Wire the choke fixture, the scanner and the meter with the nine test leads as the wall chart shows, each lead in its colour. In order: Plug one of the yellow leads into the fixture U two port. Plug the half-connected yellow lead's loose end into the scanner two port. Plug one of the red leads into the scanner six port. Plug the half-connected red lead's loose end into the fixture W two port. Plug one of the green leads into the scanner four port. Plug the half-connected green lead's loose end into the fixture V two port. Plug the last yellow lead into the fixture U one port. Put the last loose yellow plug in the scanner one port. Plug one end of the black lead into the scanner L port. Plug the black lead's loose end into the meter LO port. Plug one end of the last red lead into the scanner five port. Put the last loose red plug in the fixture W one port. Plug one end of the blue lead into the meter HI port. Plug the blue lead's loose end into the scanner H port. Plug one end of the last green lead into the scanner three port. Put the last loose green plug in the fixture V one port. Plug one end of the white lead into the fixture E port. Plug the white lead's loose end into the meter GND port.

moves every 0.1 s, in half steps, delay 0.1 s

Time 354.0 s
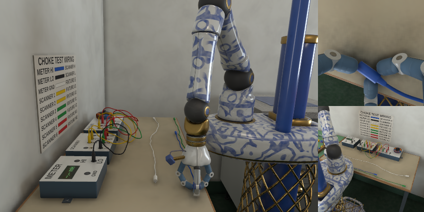C512 R527602418503600493508506599020t500474630i513508633m488507633e537462445

Ri500500499m503499500
Rt500501502i499499499m501500499
R499500502
R501490503
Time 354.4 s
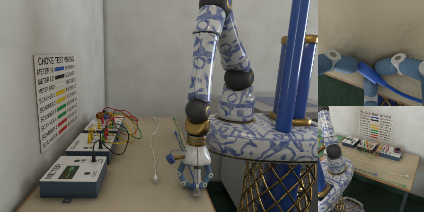C512 R527602418502600493508507599020t500475631i513507633m489506633e538461444

R502482501
R500476500
R500480500
Ri499500499
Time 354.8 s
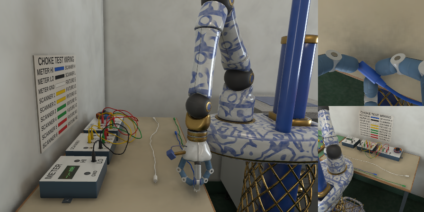C512 R527598418502600493508507599019t500475632i513507633m489506633e540458447

hold
hold
hold
R500496500t500505497i493496495m506496495
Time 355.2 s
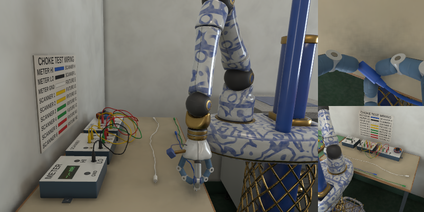C512 R527598418502600493508507599019t500475632i513507633m489506633e541458447

R500492500t500512493i485492488m514492488
R500490500t500518489i478488480m521488480
R500490500t500516490i479489482m521489481
R500490500t500517490i482490487m519490486
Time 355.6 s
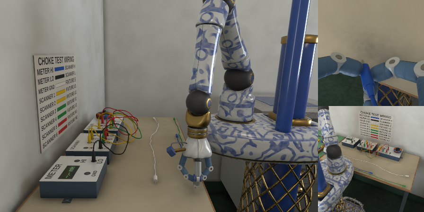C512 R527596418502600493508507599006t500481629i506504628m494503628e542457448

R500490500
R499492502t500513492i486491490m515492489
R499492502t500511492i488492491m513493490
R500494500
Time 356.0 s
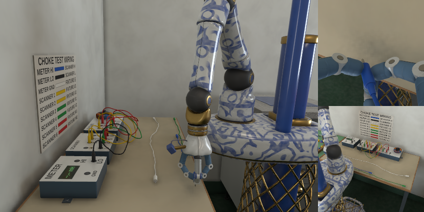C512 R527594419502600493508507599005t500481631i506504630m495503630e542455449

hold
hold
hold
R500490504t500510492i491493493m510494492
R500476509t500509493i493494495m508495494
